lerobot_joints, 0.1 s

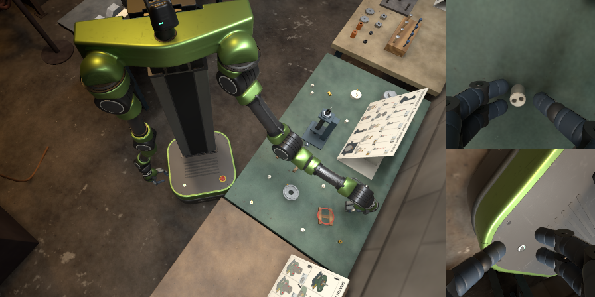R joints 101 -5 30 40 -41 95, 100 -253 345, -4 54 -84, -72 57 40, 29, tips 0 -24 145, 12 23 147, -12 23 146. L joints 42 41 53 -20 -59 -148, 563 702 766, 0 0 -100, 35 94 0, 25, tips 0 21 145, 12 -20 147, -12 -20 146. Torso joints 522. Base. Camera 699 78 2042, -40 5 -92, 17 99 -2
{"right_j1.pos": 101.5, "right_j2.pos": -5.3, "right_j3.pos": 30.4, "right_j4.pos": 39.6, "right_j5.pos": -40.6, "right_j6.pos": 95.2, "right_grip.pos": 23, "right_thumb_x.pos": 0.0, "right_thumb_y.pos": -23.8, "right_thumb_z.pos": 144.8, "right_index_x.pos": 11.5, "right_index_y.pos": 22.7, "right_index_z.pos": 146.5, "right_middle_x.pos": -11.5, "right_middle_y.pos": 22.5, "right_middle_z.pos": 146.3, "left_j1.pos": 42.2, "left_j2.pos": 40.6, "left_j3.pos": 53.4, "left_j4.pos": -20.1, "left_j5.pos": -58.9, "left_j6.pos": -147.9, "left_grip.pos": 19, "left_thumb_x.pos": 0.0, "left_thumb_y.pos": 21.3, "left_thumb_z.pos": 145.4, "left_index_x.pos": 11.5, "left_index_y.pos": -20.5, "left_index_z.pos": 146.8, "left_middle_x.pos": -11.5, "left_middle_y.pos": -20.1, "left_middle_z.pos": 146.3, "t1.pos": 521.7, "forward.pos": 0.0, "left.pos": 0.0, "turn_left.pos": 0.0}

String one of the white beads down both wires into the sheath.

{"right_j1.pos": 101.5, "right_j2.pos": -5.3, "right_j3.pos": 30.4, "right_j4.pos": 39.7, "right_j5.pos": -40.6, "right_j6.pos": 95.2, "right_grip.pos": 23, "right_thumb_x.pos": 0.0, "right_thumb_y.pos": -23.9, "right_thumb_z.pos": 144.8, "right_index_x.pos": 11.5, "right_index_y.pos": 22.8, "right_index_z.pos": 146.5, "right_middle_x.pos": -11.5, "right_middle_y.pos": 22.6, "right_middle_z.pos": 146.2, "left_j1.pos": 42.3, "left_j2.pos": 40.4, "left_j3.pos": 53.1, "left_j4.pos": -20.0, "left_j5.pos": -58.2, "left_j6.pos": -147.8, "left_grip.pos": 20, "left_thumb_x.pos": 0.0, "left_thumb_y.pos": 21.5, "left_thumb_z.pos": 145.4, "left_index_x.pos": 11.5, "left_index_y.pos": -20.7, "left_index_z.pos": 146.9, "left_middle_x.pos": -11.5, "left_middle_y.pos": -20.1, "left_middle_z.pos": 146.3, "t1.pos": 521.7, "forward.pos": -0.3, "left.pos": 0.1, "turn_left.pos": 0.0}
